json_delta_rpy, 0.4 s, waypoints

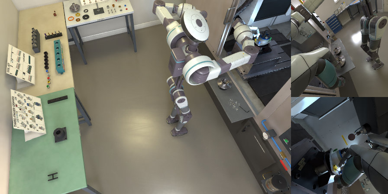R 793 188 301, 29 -50 -82, 93 -6 37, 19, tips 21 30 153, 23 84 155, 8 54 93. L 372 419 214, 5 1 -100, -6 100 1, 19, tips 22 -31 153, 23 -85 155, 9 -55 93. Base. Camera -615 -1071 1805, 11 52 -84, 96 -28 -5

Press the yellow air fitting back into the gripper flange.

{"right": {"position": {"x": 8.4, "y": -3.9, "z": 0.6}, "rotation": {"roll": -2.2, "pitch": -0.5, "yaw": 0.5}, "grip": 0.13, "thumb": {"thumb_x": 0.0, "thumb_y": 2.4, "thumb_z": 0.0}, "index": {"index_x": 0.0, "index_y": -1.2, "index_z": 0.0}, "middle": {"middle_x": 0.0, "middle_y": 0.5, "middle_z": 0.3}}, "left": {"position": {"x": -0.3, "y": 0.0, "z": -0.3}, "thumb": {"thumb_x": 0.3, "thumb_y": -0.3, "thumb_z": -0.1}, "index": {"index_x": -0.1, "index_y": 0.3, "index_z": -0.1}, "middle": {"middle_x": -0.1, "middle_y": 0.0, "middle_z": 0.2}}, "base": {"forward": -0.1, "left": 0.0, "turn_left": 0.0}}
